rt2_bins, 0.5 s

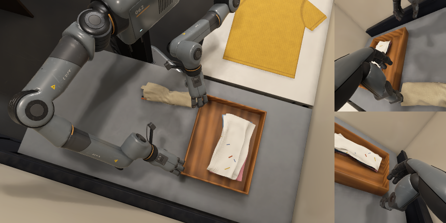R 529 -315 138, 17 11 -98, 95 23 19, 50, tips 17 13 124, 27 80 124, 6 80 124, -16 80 121. L 398 -68 152, 1 0 -100, -91 42 -1, 77, tips 17 0 124, 28 -93 125, 6 -93 125, -17 -93 121. Base. Camera 522 -340 1165, -14 14 -98, 71 70 0

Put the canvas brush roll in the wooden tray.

0 94 98 124 129 122 110 121 128 128 128 128 128 128 128 128 128 128 128 128 83 114 118 131 128 64 51 128 128 128 128 128 128 128 128 128 128 128 128 128 128 128
